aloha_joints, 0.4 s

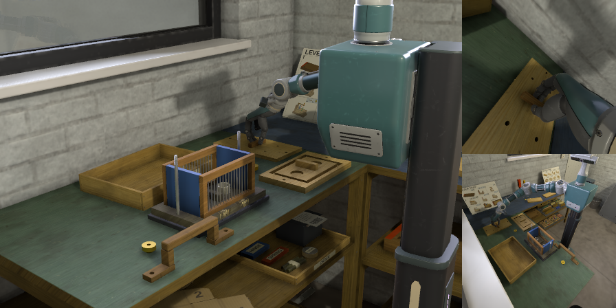R joints 65 65 -84 55 94 -33 -7, 614 -542 880, 1 -2 -100, 100 -10 1, 13, tips 16 32 124, 24 61 125, 6 60 126, -10 43 56, -22 42 51. Torso joints 750. Base. Camera -316 1100 1486, 50 -80 -33, -85 -53 -1
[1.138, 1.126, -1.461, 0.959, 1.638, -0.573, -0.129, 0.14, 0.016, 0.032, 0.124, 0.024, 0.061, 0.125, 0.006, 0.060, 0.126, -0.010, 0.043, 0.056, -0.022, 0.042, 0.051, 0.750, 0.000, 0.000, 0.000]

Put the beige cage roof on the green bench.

[1.163, 1.141, -1.458, 0.981, 1.618, -0.601, -0.110, 0.22, 0.016, 0.028, 0.124, 0.024, 0.067, 0.125, 0.007, 0.065, 0.126, -0.010, 0.043, 0.056, -0.022, 0.042, 0.051, 0.750, 0.000, 0.000, 0.000]
